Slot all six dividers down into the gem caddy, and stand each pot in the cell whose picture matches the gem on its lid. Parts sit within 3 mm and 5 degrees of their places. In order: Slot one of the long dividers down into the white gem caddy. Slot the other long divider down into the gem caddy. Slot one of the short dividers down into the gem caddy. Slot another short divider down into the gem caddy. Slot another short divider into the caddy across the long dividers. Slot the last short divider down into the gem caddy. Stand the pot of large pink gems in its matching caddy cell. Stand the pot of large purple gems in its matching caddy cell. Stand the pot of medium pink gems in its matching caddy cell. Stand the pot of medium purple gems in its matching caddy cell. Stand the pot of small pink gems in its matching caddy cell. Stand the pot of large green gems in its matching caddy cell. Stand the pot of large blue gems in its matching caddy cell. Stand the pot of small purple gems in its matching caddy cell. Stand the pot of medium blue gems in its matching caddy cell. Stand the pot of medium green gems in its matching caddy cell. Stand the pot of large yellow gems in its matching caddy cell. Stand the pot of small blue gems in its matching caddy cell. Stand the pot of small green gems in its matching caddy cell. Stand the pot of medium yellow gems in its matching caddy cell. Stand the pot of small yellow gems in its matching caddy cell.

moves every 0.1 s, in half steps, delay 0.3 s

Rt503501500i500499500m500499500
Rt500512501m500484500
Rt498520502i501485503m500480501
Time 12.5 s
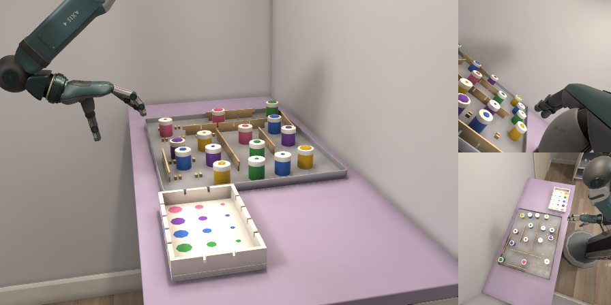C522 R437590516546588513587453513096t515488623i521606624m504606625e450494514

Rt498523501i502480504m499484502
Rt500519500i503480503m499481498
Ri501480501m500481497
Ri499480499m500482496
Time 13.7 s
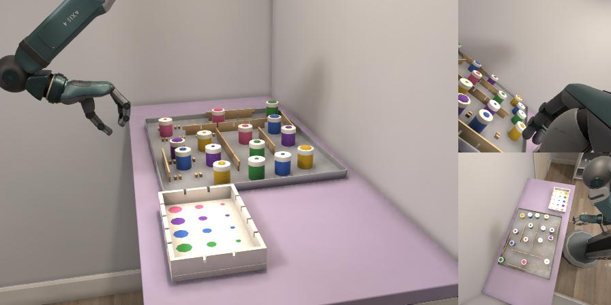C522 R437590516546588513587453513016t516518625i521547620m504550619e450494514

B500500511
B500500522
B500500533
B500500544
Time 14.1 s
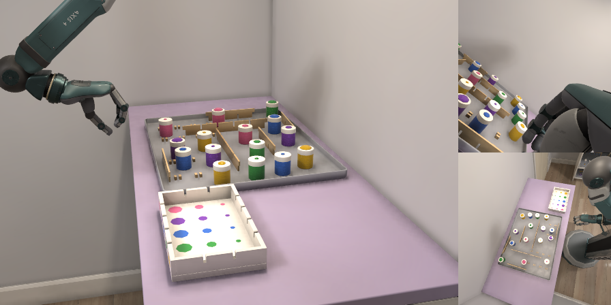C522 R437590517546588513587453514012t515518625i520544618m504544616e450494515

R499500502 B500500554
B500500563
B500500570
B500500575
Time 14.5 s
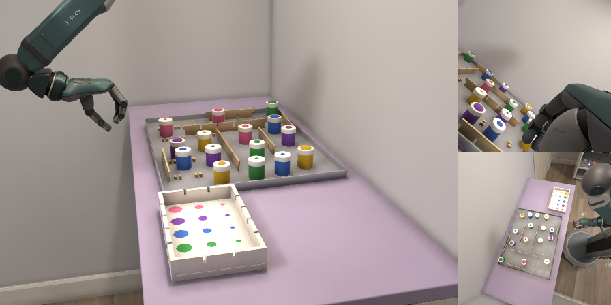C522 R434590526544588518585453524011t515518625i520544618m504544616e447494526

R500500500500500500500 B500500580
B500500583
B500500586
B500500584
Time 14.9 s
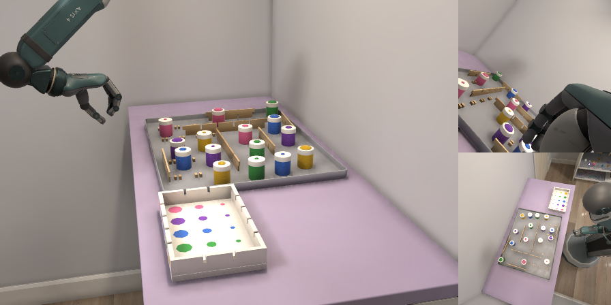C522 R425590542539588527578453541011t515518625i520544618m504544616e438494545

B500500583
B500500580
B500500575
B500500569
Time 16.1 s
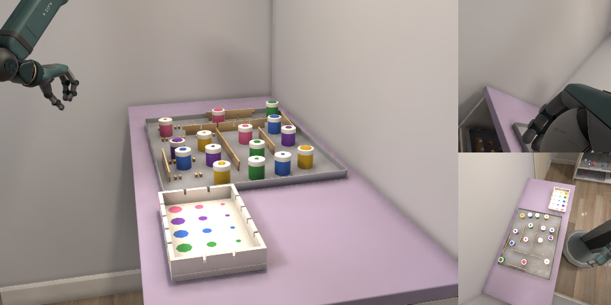C522 R391590573519588543545453576011t515518625i520544618m504544616e400494582

B533500499
R503502506 B534500500
B523500499
B511500497
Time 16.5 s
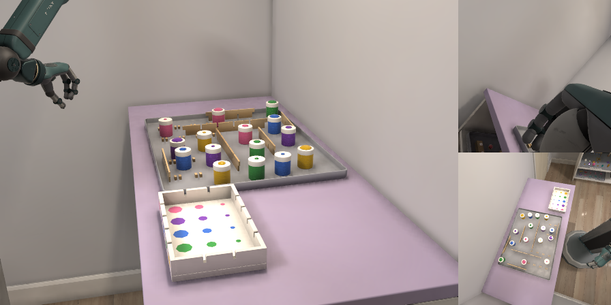C522 R394590579519588544545453576011t515518625i520544618m504544616e403494588

B505500490
B506500485
B505500488
hold
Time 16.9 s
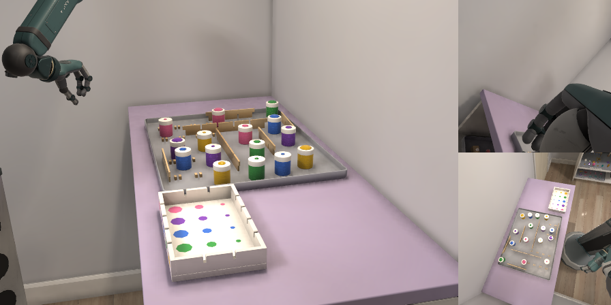C522 R398590584520588543546453575011t515518625i520544618m504544616e408494593

hold
hold
hold
hold
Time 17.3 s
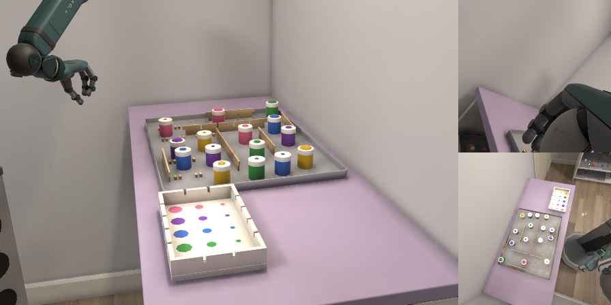C522 R400590585520588543547453574011t515518625i520544618m504544616e410494594

R518490496496508503500
R537478491493516505500
R563466489489524508500
R582458488487530511500
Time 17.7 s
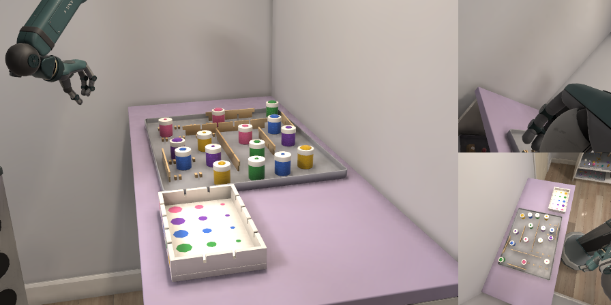C522 R401590584521589542549454574011t515518625i520544618m504544616e411493593

R596450484485532515500
R600446480485532515500
R604444477484532516500
R606446478486530517500
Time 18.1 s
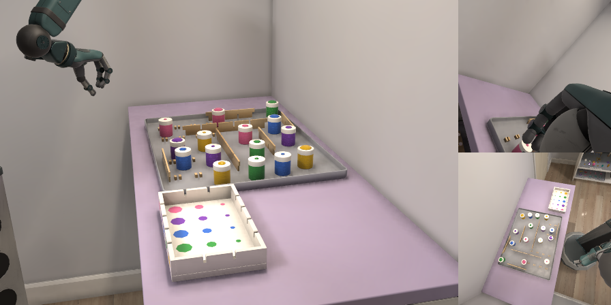C522 R416582582520593530566464566011t515518625i520544618m504544616e425473585

R607446479486528517500
R607446477488526518500
R605444476487524520500
R607444477488522521500
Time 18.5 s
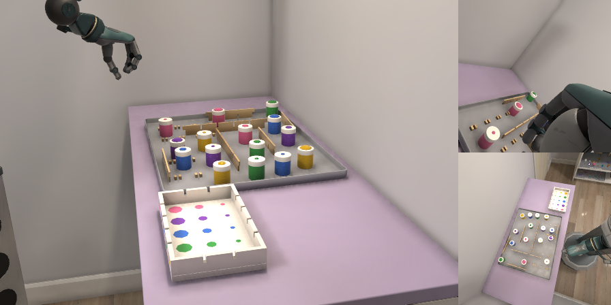C522 R437571578514598517582479553011t515518625i520544618m504544616e432443568

R607444477488520521500
R608446475488520521500
R606446474491518520500
R606446474491518520500
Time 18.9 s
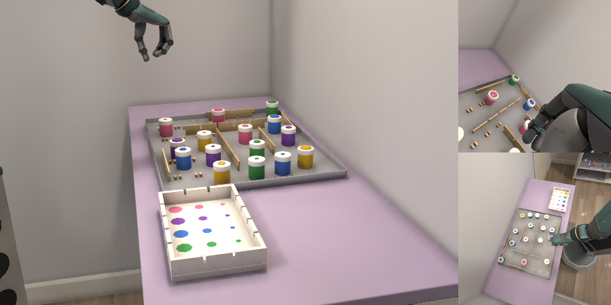C522 R458560573502600507591495540011t515518625i520544618m504544616e427421552

R605446476490516522500
R605448476492514523500
R602450476493512521500
R595452477494512519500
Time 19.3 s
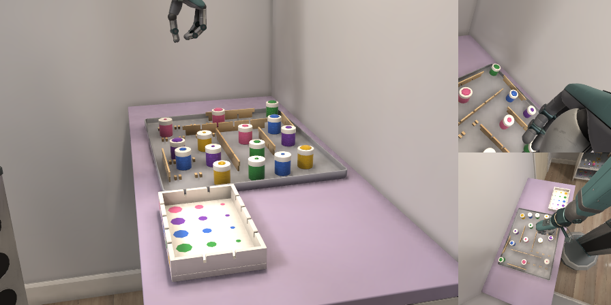C522 R479549569488599502595511528011t515518625i520544618m504544616e424414543

R575462480496510516500
R553474486497506510500
R527486492
R509494496499500502500
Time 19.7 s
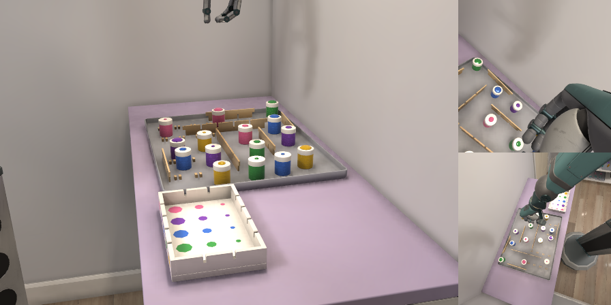C522 R497539565474597499595526519011t515518625i520544618m504544616e428416539

hold
hold
R500502500
R500506500
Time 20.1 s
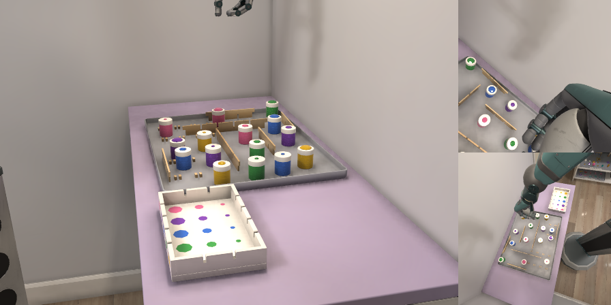C522 R501537564472596498594528518011t515518625i520544618m504544616e429417538

R500512500e500512500
R500522500e498522499
R500530500e498532499
R500538500e500538500
R500546500e502544501
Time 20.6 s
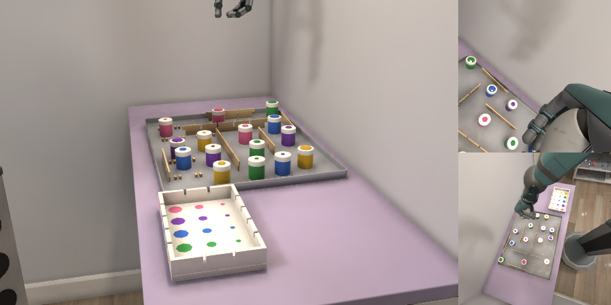C522 R501539564472596498594528518011t515518625i520544618m504544616e429419538

R500554500e504550500
R500552500e502548501
R500550500e502548501
R500544500e500544500
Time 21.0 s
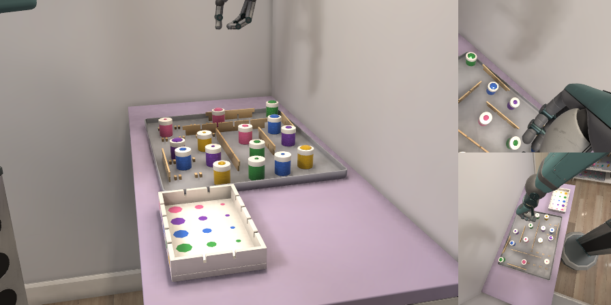C522 R501548564472596498594528518011t515518625i520544618m504544616e430428539

R500544500e500544500
R500540500e498542499
R500542500e498544499
R500544500e500544500
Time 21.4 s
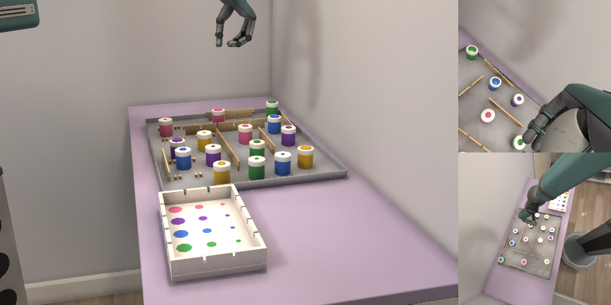C522 R501558564472596498594528518011t515518625i520544618m504544616e430438539

R500544500e500544500
R500546500e500544500
R500544500e500544500
R500542500e498542499
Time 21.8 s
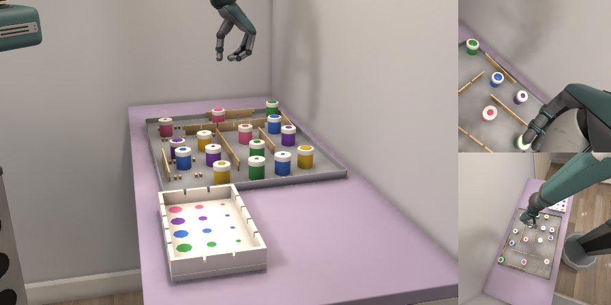C522 R501567564472596498594528518011t515518625i520544618m504544616e430447539

R500542500e498542499
R500546500e500544500
R500544500e500542500
R500540500e498540499
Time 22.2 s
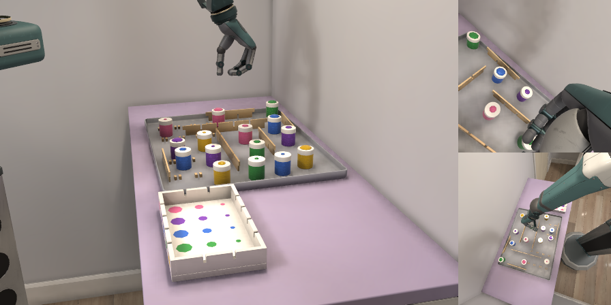C522 R501576564472596498594528518011t515518625i520544618m504544616e430456539

R500540500e498542499
R500544500e500544500
R500546500e500544500
R500542500e500542500
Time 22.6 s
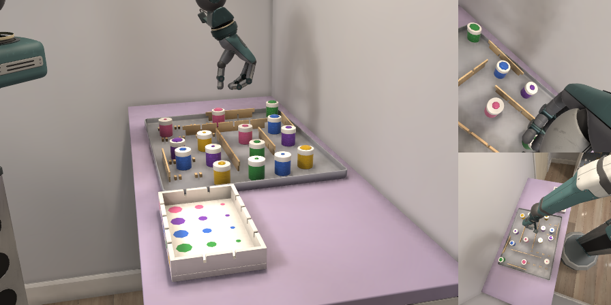C522 R501585564472596498594528518011t515518625i520544618m504544616e430465539

R498542499e498542499
R500542500e498542499
R500544500e500544500
R500542500e500542500
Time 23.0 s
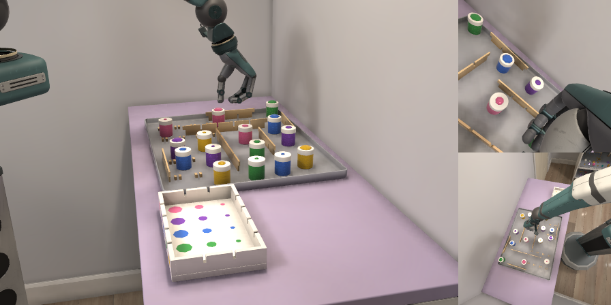C522 R501594564472596498594528518011t515518625i520544618m504544616e430474539

R500538500e498540499
R500532500e494536499
R500524500e494528499
R500514500e496516498
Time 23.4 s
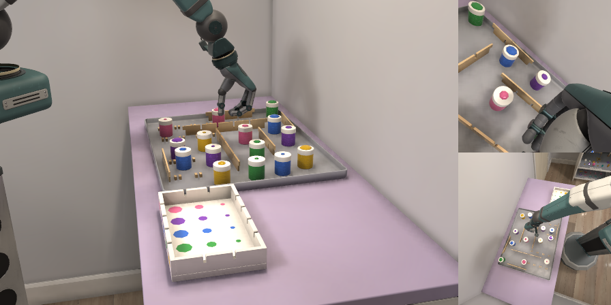C522 R501603564472596498594528518011t515518625i520544618m504544616e430482539

hold
hold
R498522499t500499500
R496544498
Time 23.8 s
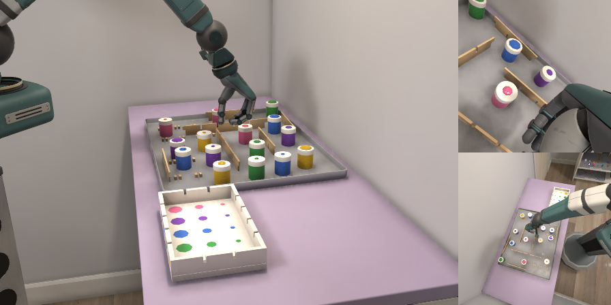C522 R501607564472596499594528518011t515518625i520544618m504544616e429486538

R496558498500502500500
R496558498
R498550499
R498538499
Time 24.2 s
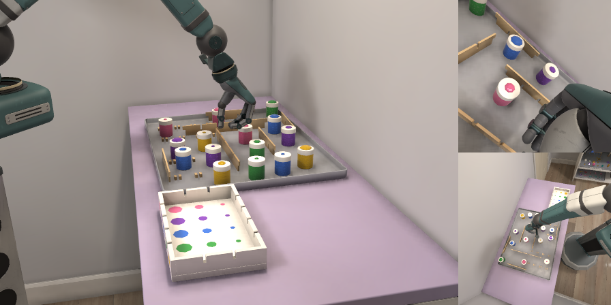C522 R501612564472596498594528518012t515517625i520544618m504544616e432490539

R497526501
R494518499
R494510499
hold
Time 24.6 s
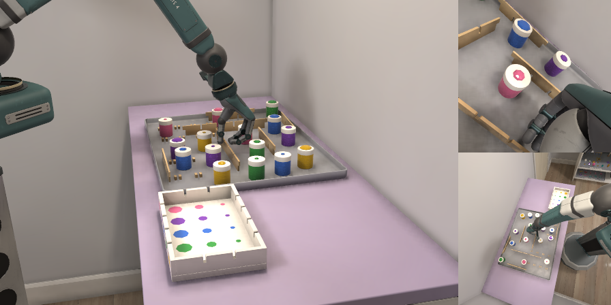C522 R500622563472596499594528518012t515517625i520544618m504544616e436495540

R500500500
hold
Rt499504500
Rt496502501
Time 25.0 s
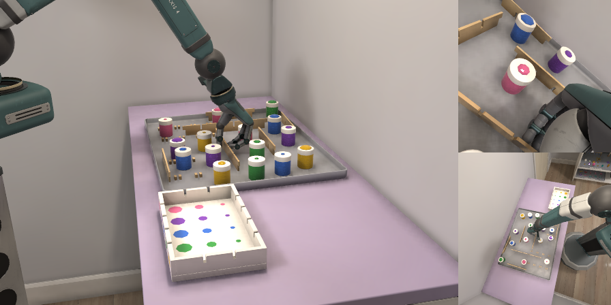C522 R499623563472596499594528518012t515517625i520544618m504544616e436495540

hold
Rt498502501
Rt500504500
Rt501505500
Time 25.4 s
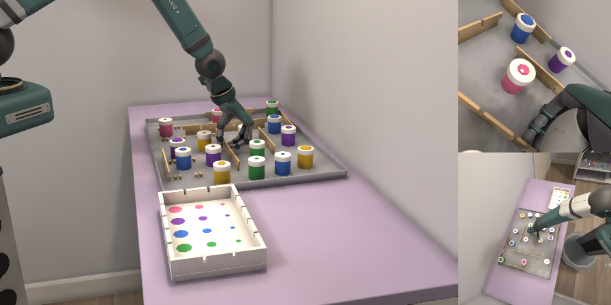C522 R499623563472596499594528518010t513519625i520544618m504544616e436495540

Rt501506500
hold
Rt501505500
Rt501506500
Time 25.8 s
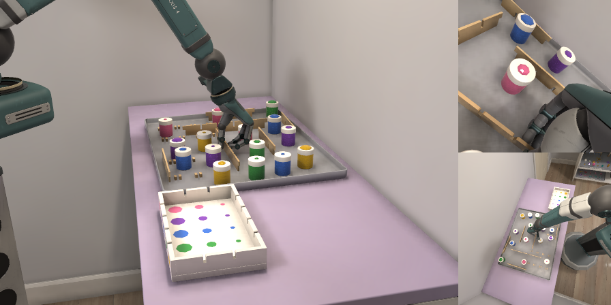C522 R499623563472596499594528518006t513523625i520544618m504544616e436495540

Rt501506500
Rt501507499
Rt501509498i500499499
R500498500t501509498m500499499
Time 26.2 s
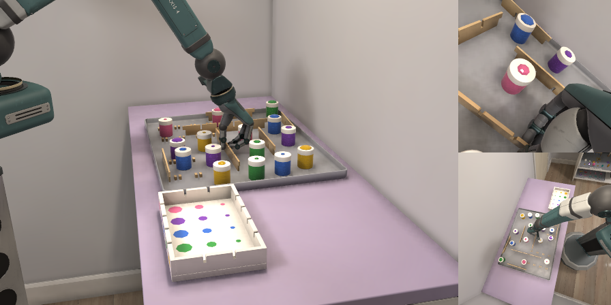C522 R499623563472596499594528518001t513528626i520544618m504545616e436495540

R500482500t501509498m501498498
R501460498t501509497i500497498
R501436489498498499500t501509498
R504424477
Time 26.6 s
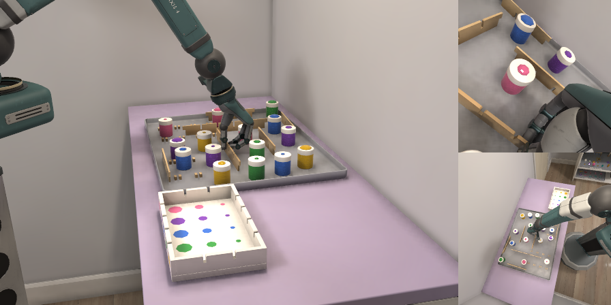C522 R499623563472596499594528518000t514531625i520545618m504546617e435494540

R508428456496496495500
R513440434494494494500
R517456416490490492500
R521470404489490491500
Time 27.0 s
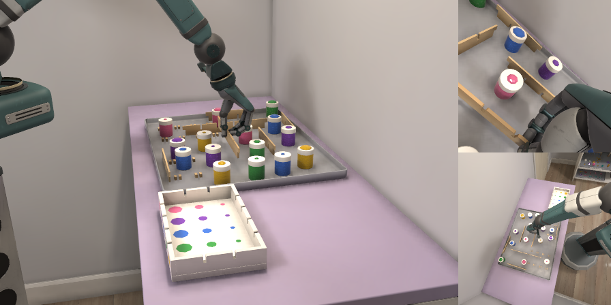C522 R500610560473596498594527518000t514531625i520544618m505546616e429486536

R522478398487490491500
R521480395487490491500
R519478394486490492500
R519478394486490492500
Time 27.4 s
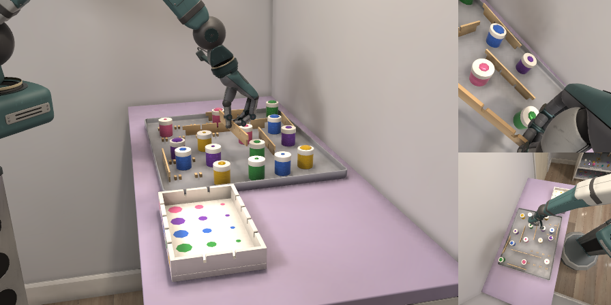C522 R504602543479597490595523523000t514531625i520544618m505546616e426481528

R521480395484490491500
R521480395483490493500
R519480394483490493500
R519480394482488495500
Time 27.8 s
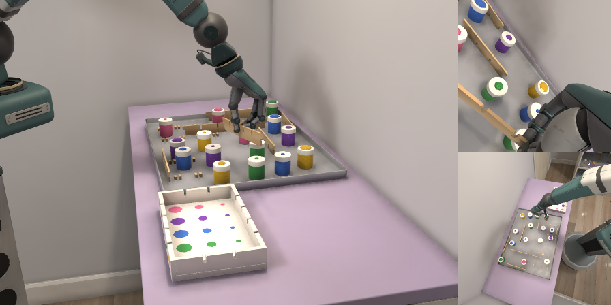C522 R508597522486597479594519527000t514531625i520544618m505546616e425480520

R519484394482488495500
R520490397482490495500
R516508404482490495500
R515528415484490496500
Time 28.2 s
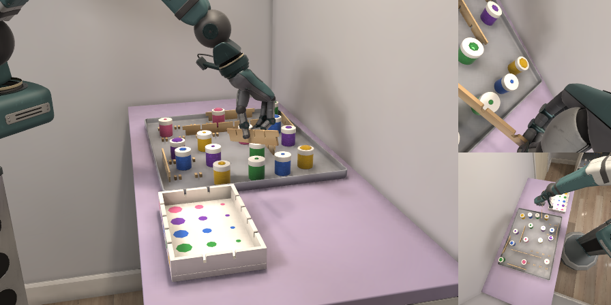C522 R513593501492594467593519533000t514531625i520544618m505546616e425480513

R511552435488494498500
R509564459492496498500
R503560479
R500546491
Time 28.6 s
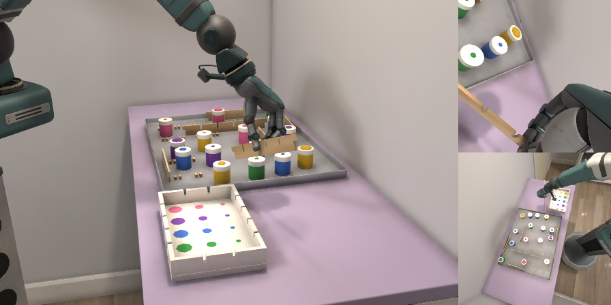C522 R517596482498590457591520537000t514531625i520544618m505546616e429485506

R499526497
hold
hold
hold
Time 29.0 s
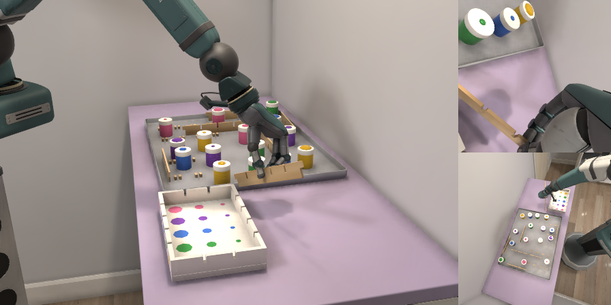C522 R518607478499589454590521537000t514531625i520544618m505546616e433491504

R501518498496496503500
R502538496495492504500
R507550488
R512550479497500501500
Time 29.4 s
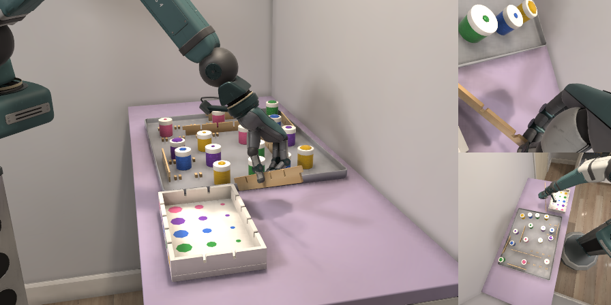C522 R518609478499589454590521538000t514531625i520544618m505546616e434492504

R512546479
R509542484
R506536489500502500500
R504526493
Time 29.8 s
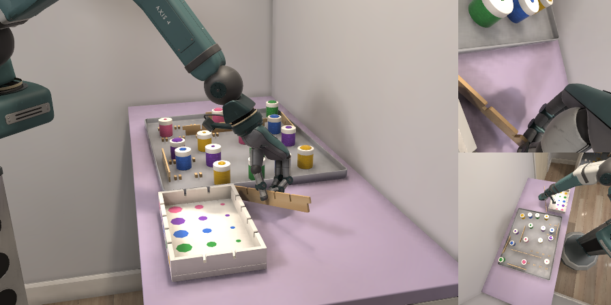C522 R520619474498588452589523539000t514531625i520544618m505546616e439500501

R504494497
R500464500
R499436502
R496424498
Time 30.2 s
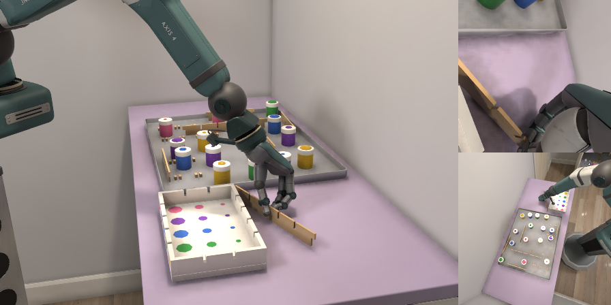C522 R521623473497588452589523538000t514531625i520544618m505546616e441503500

R483422493502504501500
R464430482503510499500
R439456471504516500500
R417486461506522501500
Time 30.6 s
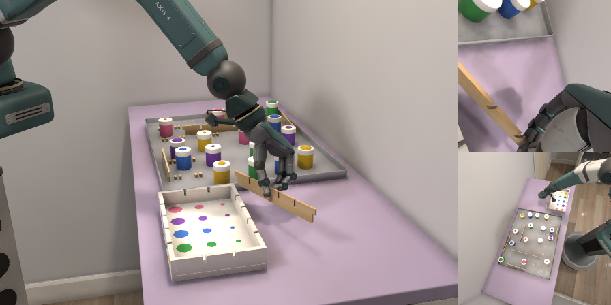C522 R519609473497588452590523538000t514531625i520544618m505546616e435494502

R405506457508524502500
R402512455508526502500
R404512454508526502500
R412512456508524502500
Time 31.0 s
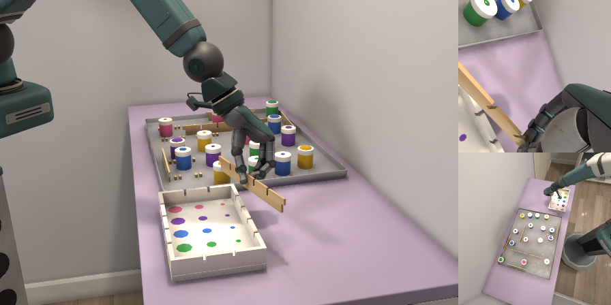C522 R504604466491590457594522526000t514531625i520544618m505546616e426485499

R431508464505520503500
R452506476504514502500
R474502486
hold
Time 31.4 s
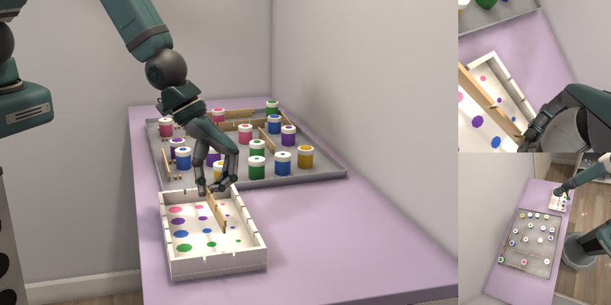C522 R487607459484592463597522511000t514531625i520544618m505546616e420481495

hold
hold
hold
hold
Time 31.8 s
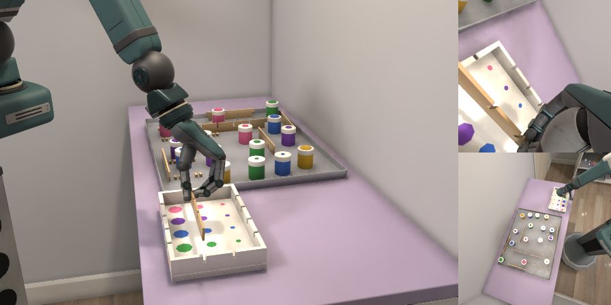C522 R483607457482592464597522508000t514531625i520544618m505546616e419480495

R500512500
R500524500
R499530502500502500500
R499528502
R499524502
R500520500
